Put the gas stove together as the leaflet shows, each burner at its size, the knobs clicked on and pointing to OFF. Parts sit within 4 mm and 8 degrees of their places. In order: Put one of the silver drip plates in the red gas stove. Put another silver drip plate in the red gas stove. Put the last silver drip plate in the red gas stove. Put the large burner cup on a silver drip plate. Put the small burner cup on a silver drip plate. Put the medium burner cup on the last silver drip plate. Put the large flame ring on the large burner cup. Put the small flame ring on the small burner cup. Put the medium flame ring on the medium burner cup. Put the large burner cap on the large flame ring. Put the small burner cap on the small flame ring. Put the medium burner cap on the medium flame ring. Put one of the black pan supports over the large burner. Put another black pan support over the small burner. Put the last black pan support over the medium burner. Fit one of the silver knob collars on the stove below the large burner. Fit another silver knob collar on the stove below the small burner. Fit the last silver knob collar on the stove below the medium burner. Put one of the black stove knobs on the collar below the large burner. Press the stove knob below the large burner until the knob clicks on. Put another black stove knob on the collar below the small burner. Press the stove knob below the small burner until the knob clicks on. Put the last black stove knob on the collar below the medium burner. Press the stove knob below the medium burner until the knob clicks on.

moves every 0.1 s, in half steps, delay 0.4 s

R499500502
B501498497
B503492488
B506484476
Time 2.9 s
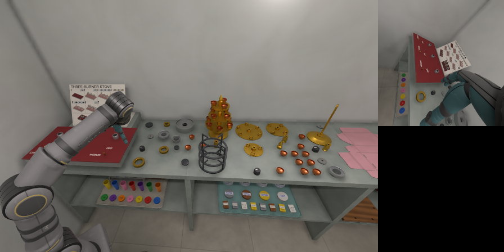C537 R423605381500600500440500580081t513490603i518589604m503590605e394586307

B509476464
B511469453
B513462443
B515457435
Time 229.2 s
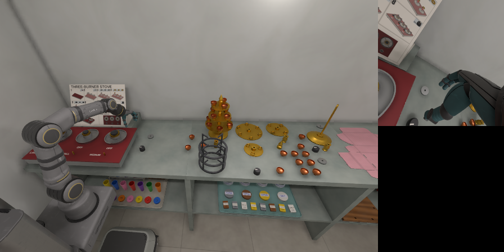C537 R402648462500600500549500587060t513503605i518576606m504576605e367586365

B500434500
B500431500
B500430500
B500430500
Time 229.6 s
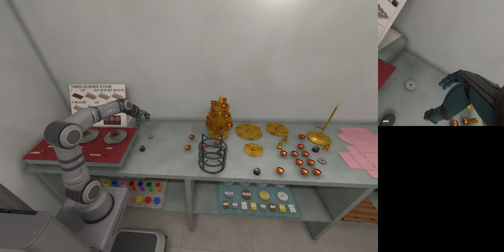C537 R423648460500600501549500587060t513503605i518576606m504576605e388586363

B500431500
B500433500
B500437500
B500441500
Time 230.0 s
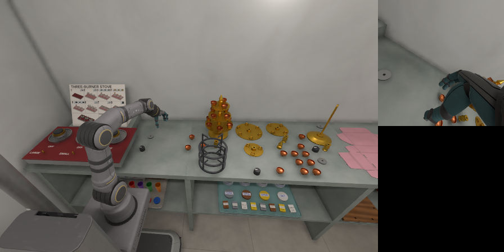C537 R456648457500600501549500587060t513503605i518576606m504576605e424586360

B500447500
B500454500
B500462500
B500471500
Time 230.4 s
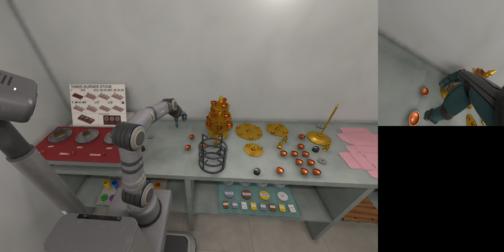C537 R482648455500600501549500587060t513503605i518576606m504576605e446586358

B500479500
B500488500
hold
hold
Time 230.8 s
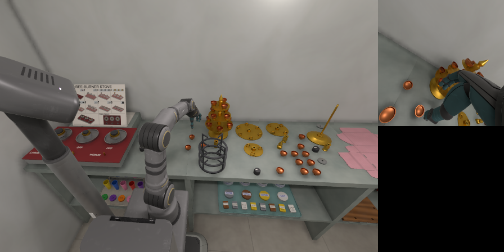C537 R502648453500600501549500587060t513503605i518576606m504576605e466586356

hold
hold
hold
Rm500499500
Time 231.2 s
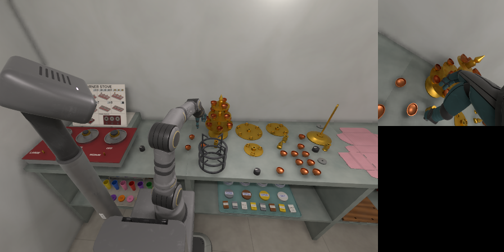C537 R508648452500600501549500587060t513503605i518576606m504576605e472586355

Rt500497500i499504500m500489497
Rt499493500i497508500m500471485
Rt500489499i496512499m501465470
Rt500489499i496510498m501474465
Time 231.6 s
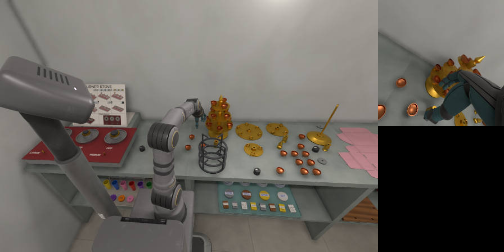C537 R508648452500600501549500587060t513503605i518576606m504576605e472586355

Rm501487475
hold
Rm501498494
Rm501499495
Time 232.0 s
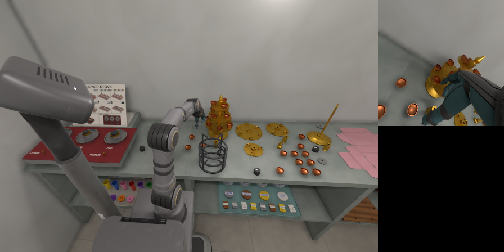C537 R508648452500600501549500587057t513495604i515586605m504544585e472586355

R504498498t500509501i500495501
R510496493i500490501m500500498
R522494484500504500500t500508501i500491501
R538488471500510500500t500505500i500493500
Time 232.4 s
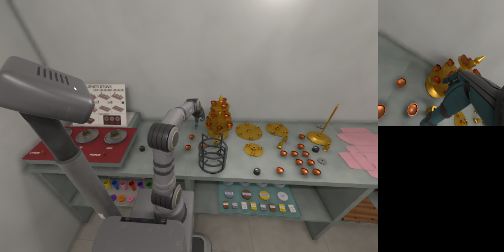C537 R508648452500600501549500587061t513490603i513589604m505537566e472586355

R555484459500518500500t500505500i500495500
R569482447500524500500t500501500i500498500
R578482441500528500500t500506501i500493501m500500499
R579486440497528500500t500502500i500499500
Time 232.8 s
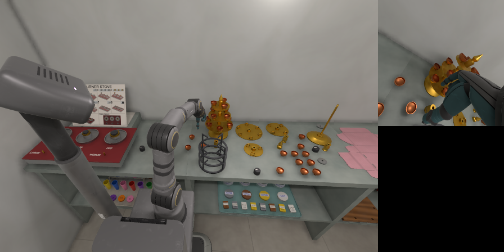C537 R510647450500600501550500586047t513498605i513580605m505537563e472586354

R574490443497526500500i500499500
R566498450498522499500
R553508460500516500500m500500501
R536516472500510500500
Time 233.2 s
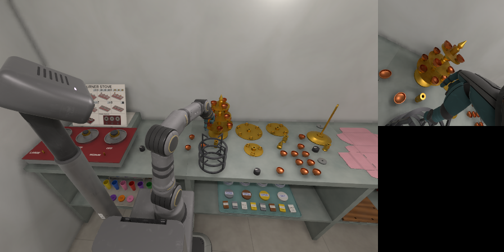C537 R522644441500600501563499578040t513503605i513574605m505537562e471586351

R522518484500506500500
R510514493
R506508499
hold
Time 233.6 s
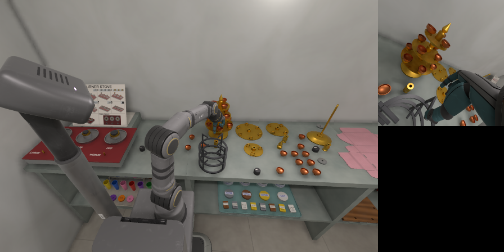C537 R533644432500600500572500569039t513504605i513575605m505537562e472585349

hold
hold
R500500500
hold
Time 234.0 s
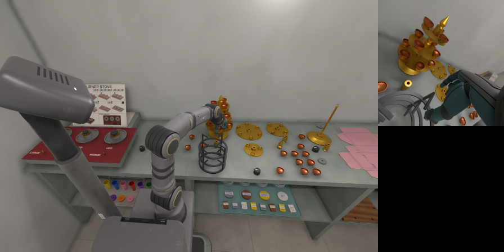C537 R535646431500600500573500568039t513504604i513575605m505537563e472585349

R500504500
R502512501
R500522503
R500530503
R500532500498498499500
R500524500
R500516500
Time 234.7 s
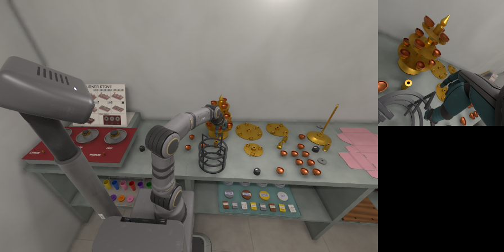C537 R535648431500600500573500568039t513504604i513575605m505537563e472585349

hold
hold
hold
hold
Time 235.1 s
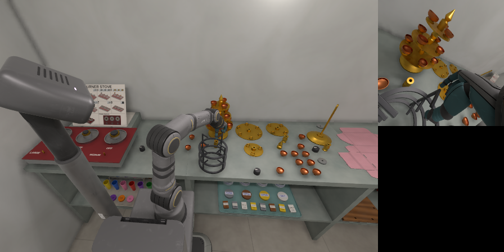C537 R535653431500600500573500569039t513504604i513575605m505537563e473586350

hold
Rt500504500i500494500
hold
Rt500504500
Rt500504500i500495500
Ri500495500
Rt500504500i500495500
Rt500504500i500495500
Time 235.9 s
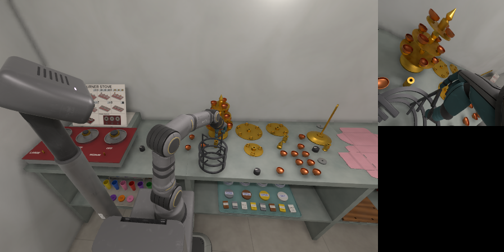C537 R535653431501600500573500569035t513506604i513571605m505537563e473586350

Rt500504500i500501500
Rt500499500i500499500
Rt500509499i501490499m500500499
Rt501519497i502479496m500500497
Rt502528493i503473492
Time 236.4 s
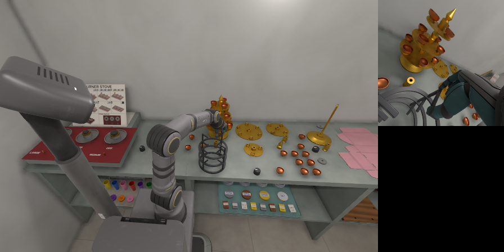C537 R535653431501600500573500569026t513512604i513564605m505537562e473586350

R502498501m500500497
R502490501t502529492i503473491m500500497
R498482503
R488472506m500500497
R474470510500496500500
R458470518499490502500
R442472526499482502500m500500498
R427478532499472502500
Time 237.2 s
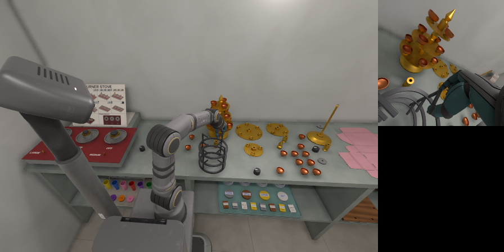C537 R535652431501600500573500569024t513513604i511563605m505537558e473586350

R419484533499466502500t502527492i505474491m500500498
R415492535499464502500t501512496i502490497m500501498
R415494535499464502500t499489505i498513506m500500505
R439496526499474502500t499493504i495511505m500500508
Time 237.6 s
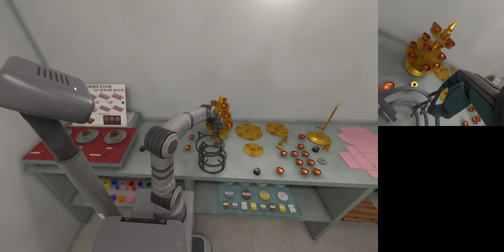C537 R529647434501600500569500572019t513517604i512559605m505537556e471585348

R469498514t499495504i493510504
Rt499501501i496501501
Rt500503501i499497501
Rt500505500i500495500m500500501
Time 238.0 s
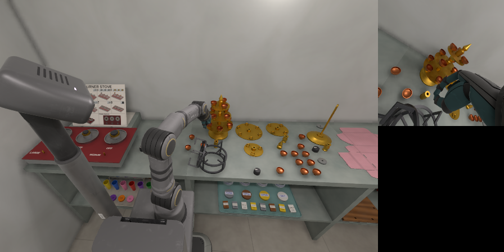C537 R514645440500600499552501585000t514534601i520542601m505537554e470585346

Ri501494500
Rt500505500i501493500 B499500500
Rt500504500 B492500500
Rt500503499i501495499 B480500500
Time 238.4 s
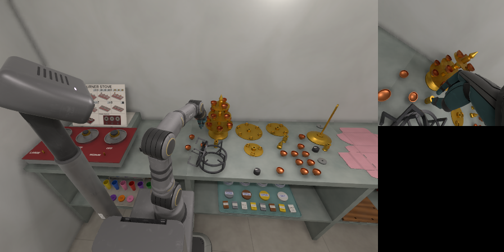C537 R510644441500600499547501588002t513530604i513551606m505537562e469585346

Rt501514495i502485494m500500498 B465500500
Rt502517493i503482492m500500497 B453500500
Rt501508497i500491496 B444500500
Rt501502499i496498499m500500497 B440500500
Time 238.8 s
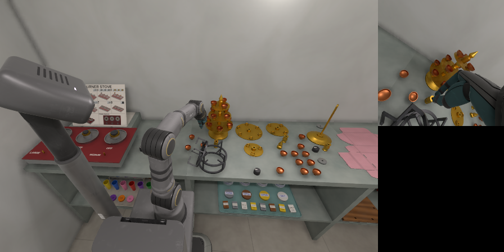C537 R510645441500600499547501588000t513534605i514545606m505537562e469585345

Rt502501499m500500497 B440500501
Ri500497499 B444500501
R500500503m500500498 B451500500
B461500500
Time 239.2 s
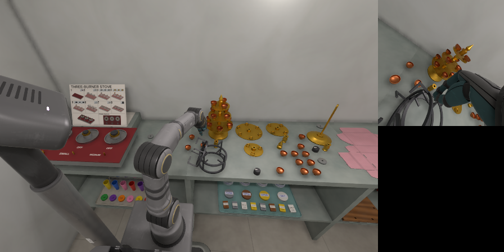C537 R508645422500600499547501588000t511537604i517542605m505537560e468585327

Ri500497499 B475500500
B490500500
Rt501503499m500500501
hold
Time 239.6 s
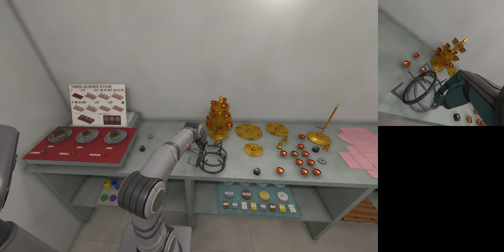C537 R505644397500600499547501588000t511535604i515543605m505537557e465585303

Ri501497499
hold
hold
hold
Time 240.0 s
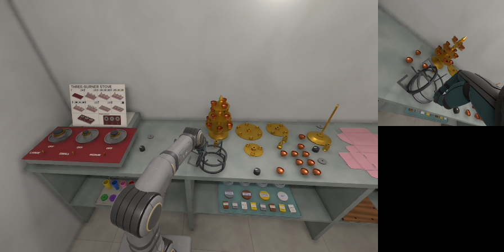C537 R505645391500600499547501588000t511535604i515543605m505537557e465585296

R497502508502500497500t501501499i500499499
R492504514503502492500t501494500i499506501m500500502
R487506523508504486500t501486501i498514501m500500504
R484510528511506479500t501485501i499516501m500500505
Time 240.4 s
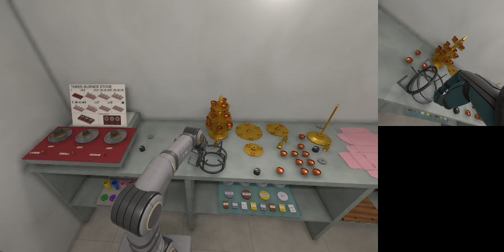C537 R505644391500600499547501588000t511535604i515543605m505537557e465585296

R480512530518508471500i499512500
R477514533520508465500i499506499
R474516533521508463500
R475518536521506463500
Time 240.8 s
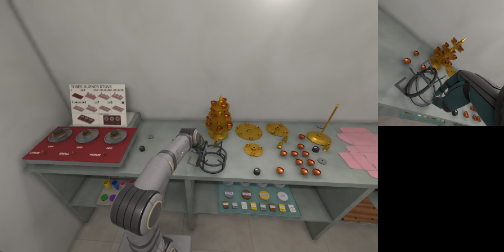C537 R503645394505600502548496588004t512527604i514551606m505537560e464585296

R475518536522506464500
R478516536522506464500t501501500i500499500
R480514533521506466500
R482514529519506472500
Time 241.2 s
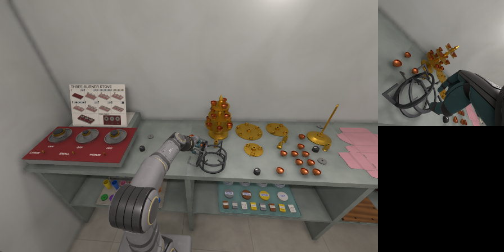C537 R500648400527596512549476584016t512519604i513559605m505537563e463585297

R484514528514504478500
R486514525508504486500
R491510518
R494506511502500497500
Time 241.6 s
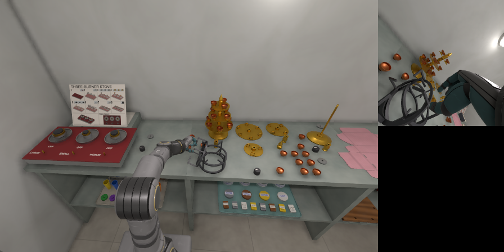C537 R496651406547586522545455577015t513520604i513559605m505537563e464586303

hold
hold
R502500501
hold
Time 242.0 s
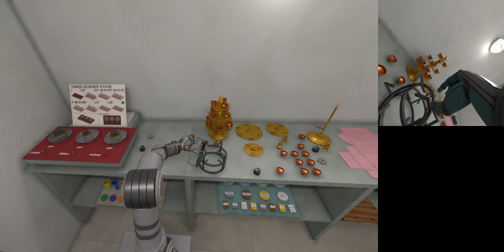C537 R494653410554580525542448574015t513520604i513559605m505537563e465587310

hold
R508510503
R514518505
R517524508
R517524508
R515520507
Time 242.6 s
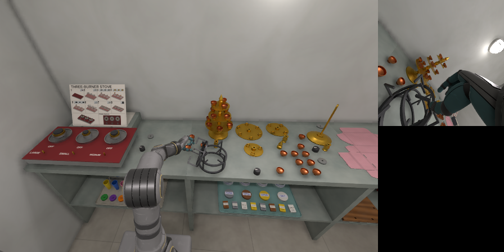C537 R494653410554580526542447574015t513520604i513559605m505537563e465587310

R512514507
R509510505
R506506502
hold
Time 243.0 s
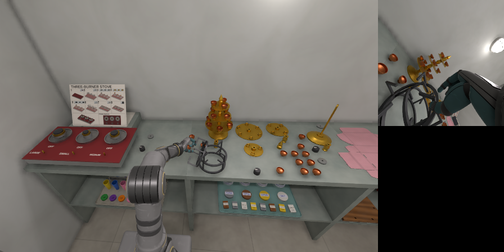C537 R496657411554580526542447574015t513520604i513559605m505537563e466588313

hold
R502500501
hold
hold
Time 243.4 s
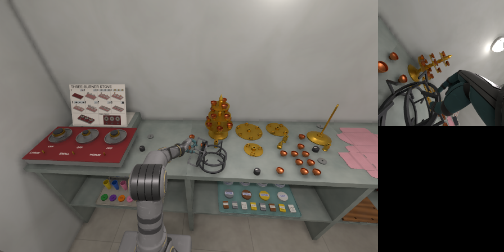C537 R498659412554580526542447574015t513520604i513559605m505537563e467589315

Rt500504500i500495500
hold
Rt500504500i500495500
Rt500504500i500495500
Rt500504500i500495500
Ri500495500
Rt499504500i500494500
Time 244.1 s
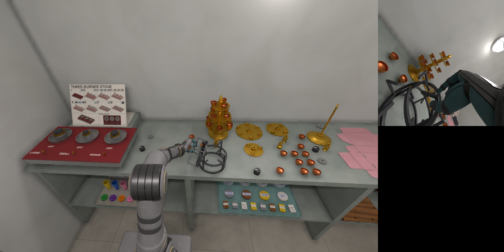C537 R498659412554580526542447574010t513523604i513555605m505537563e467589315

Rt500504500i501494500
Rt500504500i501494500
Rt500504500i501495499
Rt500501500i500497499
